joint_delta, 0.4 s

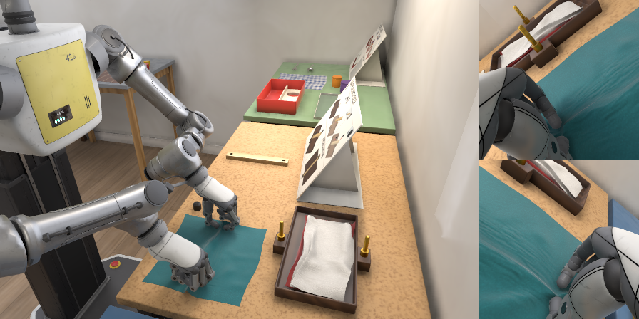R joints 55 62 -75 118 -149 67 -97, 536 -214 1, 1 0 -100, 100 -2 1, 4, tips 17 36 120, 19 66 121, 7 47 77, -11 43 69. L joints 38 19 -68 111 5 -95 79, 539 -23 1, 1 0 -100, -100 2 -1, 3, tips 18 -37 120, 19 -66 121, 7 -47 78, -11 -43 69. Torso joints 719. Base. Camera 809 -685 627, -26 82 -50, 96 29 -3

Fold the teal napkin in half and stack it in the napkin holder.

R499498499497500499499502t499496503i499503503m500499503r500500503 L499500500498501500500497t500494500i501506500m500500496r500500495 B500500500
